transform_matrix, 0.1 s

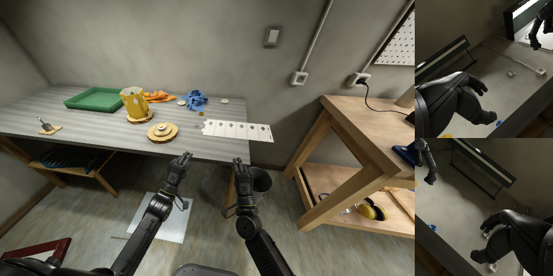R 481 -49 837, 97 15 -19, 17 12 98, 44, tips 13 11 104, 20 67 105, 5 68 105, -8 34 56, -18 33 50. L 482 146 837, 96 -21 -17, -15 14 -98, 42, tips 13 -12 105, 20 -67 105, 5 -67 105, -8 -34 55, -18 -33 50. Base. Head 9 42. Camera 134 13 1289, 73 12 -67, 16 -99 0
right matrix: -0.167 0.173 0.971 0.481 0.982 0.119 0.147 -0.049 -0.090 0.978 -0.190 0.837; gripper: 0.044; thumb: 0.013 0.011 0.104; index: 0.020 0.067 0.105; middle: 0.005 0.068 0.105; ring: -0.008 0.034 0.056; little: -0.018 0.033 0.050
left matrix: -0.230 -0.146 0.962 0.482 -0.968 0.139 -0.211 0.146 -0.103 -0.980 -0.173 0.837; gripper: 0.042; thumb: 0.013 -0.012 0.105; index: 0.020 -0.067 0.105; middle: 0.005 -0.067 0.105; ring: -0.008 -0.034 0.055; little: -0.018 -0.033 0.050
base: 0.000 0.000 0.000
head: 0.156 0.734

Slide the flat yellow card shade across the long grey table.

right matrix: -0.129 0.144 0.981 0.477 0.987 0.109 0.114 -0.056 -0.090 0.984 -0.157 0.835; gripper: 0.039; thumb: 0.013 0.017 0.104; index: 0.020 0.065 0.105; middle: 0.005 0.065 0.105; ring: -0.008 0.034 0.055
left matrix: -0.202 -0.122 0.972 0.477 -0.975 0.122 -0.188 0.147 -0.095 -0.985 -0.144 0.836; gripper: 0.037; thumb: 0.013 -0.017 0.105; index: 0.020 -0.065 0.105; middle: 0.005 -0.065 0.105
head: 0.155 0.734
